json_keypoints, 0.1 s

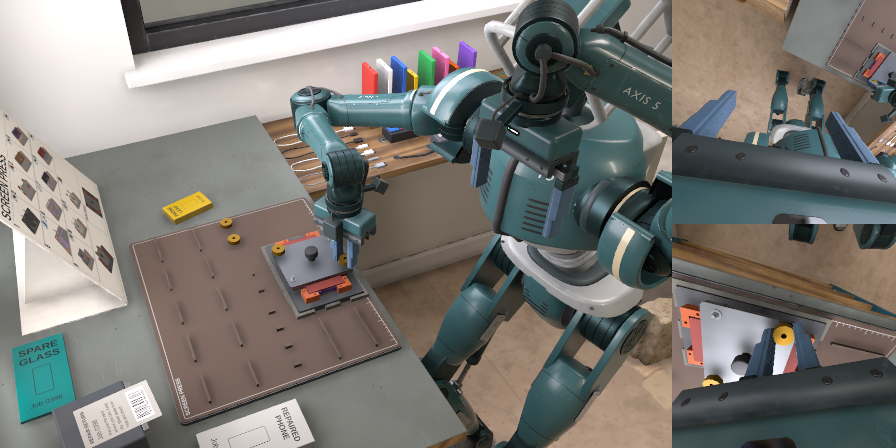R 344 -196 63, 0 0 -100, -31 95 0, 23. L 348 177 436, 0 0 -100, 0 -100 0, 110. Base. Camera 879 600 936, -42 -65 -64, -83 55 -2
{"right": {"points": [344.7, -195.9, 182.9, 351.0, -216.7, 62.9, 337.7, -175.4, 62.9]}, "left": {"points": [347.5, 176.6, 556.4, 347.6, 111.5, 436.4, 347.4, 241.5, 436.3]}, "base": [0.0, 0.0, 0.000]}

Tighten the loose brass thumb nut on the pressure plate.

{"right": {"points": [344.6, -196.0, 182.9, 347.1, -214.3, 62.9, 341.3, -177.8, 62.9]}, "left": {"points": [347.5, 176.7, 556.4, 347.6, 111.6, 436.4, 347.4, 241.6, 436.3]}, "base": [0.1, 0.0, 0.000]}
